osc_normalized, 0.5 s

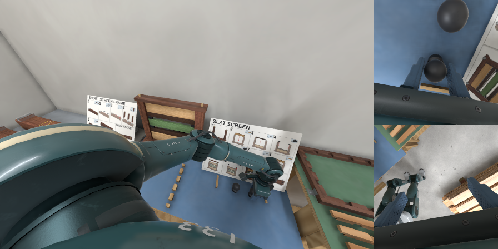R 349 -443 545, 0 0 -100, 0 -100 0, 110. L 506 1 26, 0 0 -100, 91 41 0, 40. Base. Head 42 38. Camera 94 58 649, 59 53 -61, 67 -75 0

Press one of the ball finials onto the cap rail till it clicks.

[0.000, 0.000, 0.000, 0.000, 0.000, 0.000, -1.00, 0.000, 0.000, 0.068, 0.000, 0.000, 0.000, 1.00, 0.000, 0.000, 0.000, 0.000, 0.000]
